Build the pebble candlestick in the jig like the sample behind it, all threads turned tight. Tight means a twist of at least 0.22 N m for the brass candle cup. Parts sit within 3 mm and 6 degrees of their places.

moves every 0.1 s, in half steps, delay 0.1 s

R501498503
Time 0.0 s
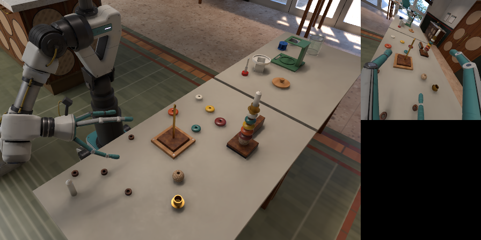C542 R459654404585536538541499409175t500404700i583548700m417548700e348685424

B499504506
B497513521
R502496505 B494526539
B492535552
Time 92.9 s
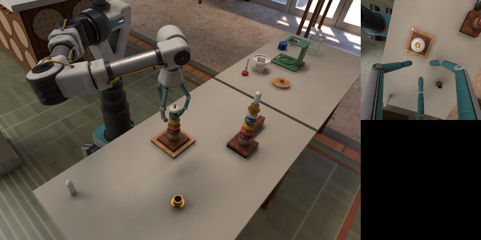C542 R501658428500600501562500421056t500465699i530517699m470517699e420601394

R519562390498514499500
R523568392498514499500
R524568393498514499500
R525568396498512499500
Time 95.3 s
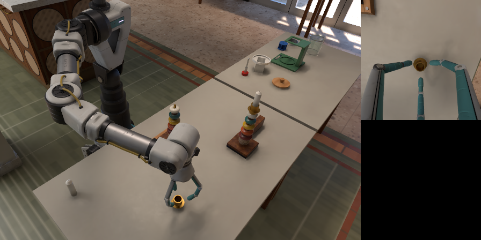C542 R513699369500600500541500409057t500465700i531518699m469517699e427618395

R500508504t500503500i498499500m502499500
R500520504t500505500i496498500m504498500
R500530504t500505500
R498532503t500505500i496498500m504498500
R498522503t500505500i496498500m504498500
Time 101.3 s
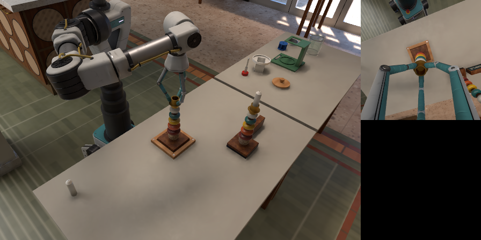C542 R505653447500600500599500488025t500481698i516508699m483511699e434598398

R501500503500636500500e491486499
R501500503500638500500
R499500502500638500500
R498500503500638500500t501514496i479492493m519486492
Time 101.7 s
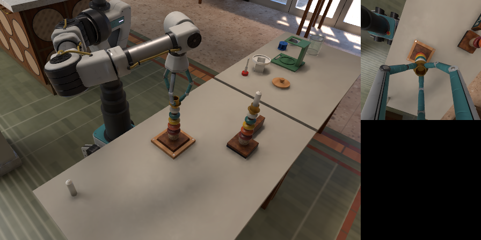C542 R506653446500600500561500421025t500481698i516509698m483511699e433596399

R498500503500638500500e491488499
R500500504500636500500
R500500504500636500500
R500500504500636500500
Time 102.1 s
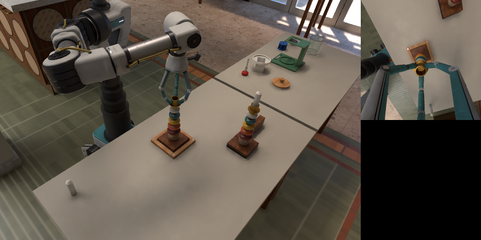C542 R506653446500600500486500401025t500481698i516509699m483511699e432594399

R498500503500638500500e495488501
R499500506500638500500
R499500506500638500500
R499500506500638500500e493488500
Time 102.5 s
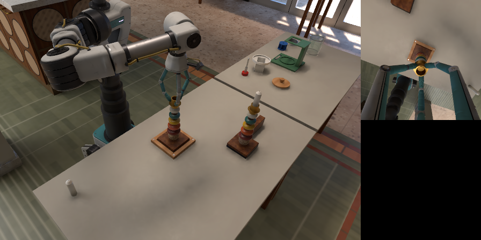C542 R506653446500600500419500441026t500482698i516509699m483512699e432591399

R499500506500636500500t501513496m518484492
R499500506500636500500
R499500506500636500500e491486499
R500500504500638500500
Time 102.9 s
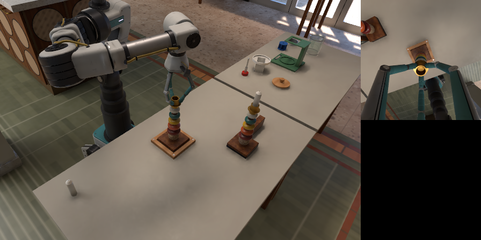C542 R505653446500600500402500517025t500481698i516509699m483511699e431589400

R501498505500638500500
R501500505500638500500e493484503
R501500505500636500500
R501500505500636500500
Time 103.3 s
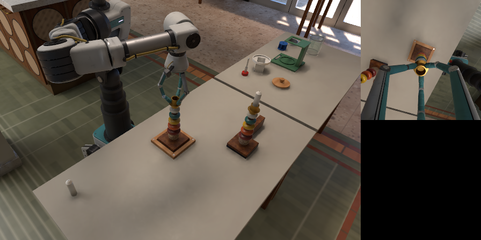C542 R505653446500600500444500583025t500481698i516509699m483511699e430586400

R501500505500636500500t501513496i478492492
R501500505500638500500t501514496e492484502
R502500504500638500500t501514496
R502498504500630500500t501514496m518486493
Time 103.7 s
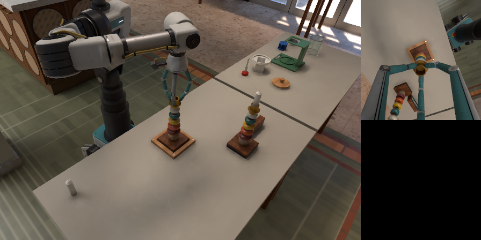C542 R505653446499600500521500598025t500481699i516509699m483511699e430583401

R502500504500592500500t501514496
R502498504498550499500t501514496
Rt501514495
Rt501515495
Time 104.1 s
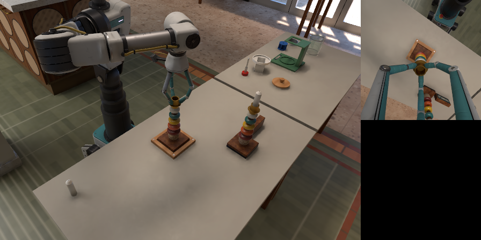C542 R505653447499600500566500575026t500480699i516509699m483510699e430581402

R501500503501500498500t501515495
Rt501515496
Rt501515496
Rt501515496
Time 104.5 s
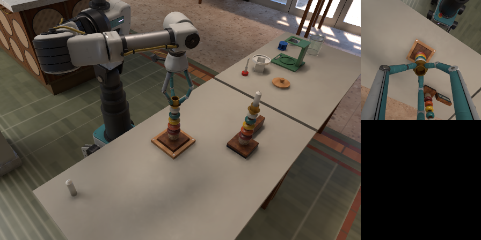C542 R505653447500600500567500575026t500480699i516509698m483510699e429581401

R502500504500496500500t501507498i489496497m509493497
R501500503500490500500t500501500i500500501m500500501
R501500503500464500500t500499500i501501500m499501500
R501500503500424500500t500499500i501501500m499501500e498510496
R501500503500390500500t500498499i501501499m499501499
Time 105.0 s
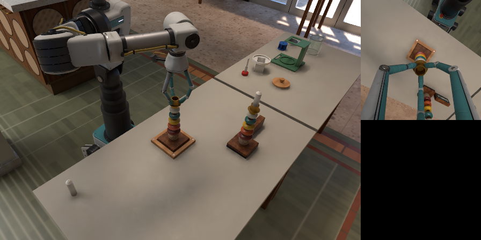C542 R505653447500600500562500578029t500479699i517510699m481511699e429581401

R501498503500372500500i502500500m498501500
R501496503498368499500t500498500
R498496503498366499500t500499500i501500500
R498498503498366499500t500500501e497516493
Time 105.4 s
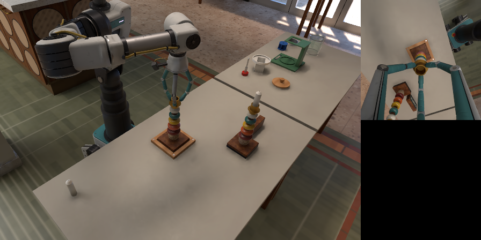C542 R506653447500600500499500600033t500476698i519511699m480512699e430584401

R499498502500366500500t500501500
R501498503500366500500
R501498503500366500500
R501498503500366500500
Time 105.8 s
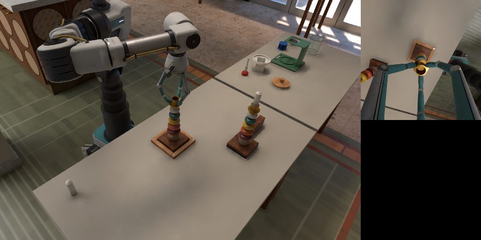C542 R506653446500600500429500570033t500477699i520511699m479512699e430586400

R498498503500366500500e502514497
R498498503500366500500
R498498503500366500500
R500498504500366500500
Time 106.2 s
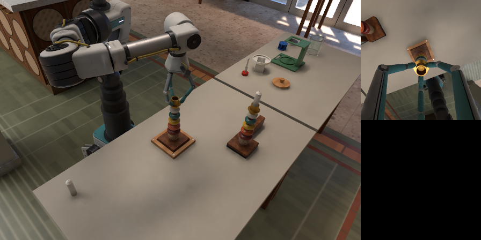C542 R506653446500600500400500499034t500477698i520512699m479512699e431589400

R501498503500366500500
R501498503500366500500e498512496
R499498502500366500500
R498496503501366498500t500499500i502501500
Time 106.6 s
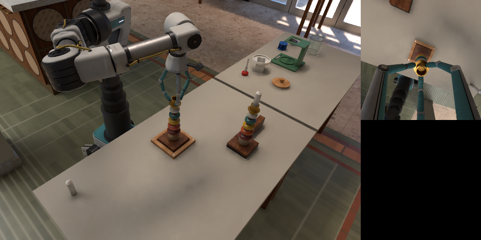C542 R506653447499600500430500429033t500477698i520511699m479512699e432592399

R498498503501366498500t500498500m499501500
R499498502500366500500t500498501
R501498503498366499500m498501501e499512497
R500498504498366499500t500499501
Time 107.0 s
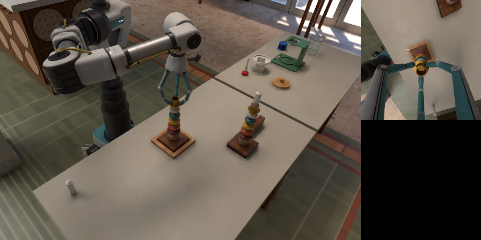C542 R506653446500600500501500400037t500475699i521512699m479513699e432594399

R500498504500366500500i501501500m499500500
R498498503500366500500
R499498502500366500500
R501498503500366500500e499514497
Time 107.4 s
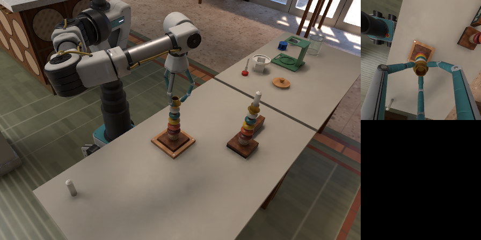C542 R506653447500600500571500430039t500474700i522513699m478513699e433596399

R499498502500366500500
R501498503500390500500
R500498504500430500500
hold
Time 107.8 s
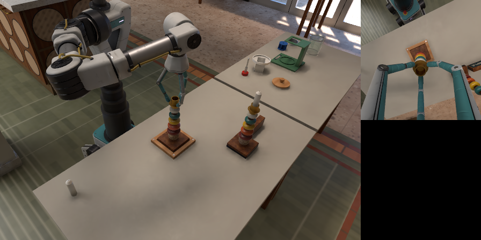C542 R506653446500600500600500498039t500474700i523513699m478513699e433599398

hold
hold
hold
R499494502498504499500t500505500i497498501m504498501
R497492501
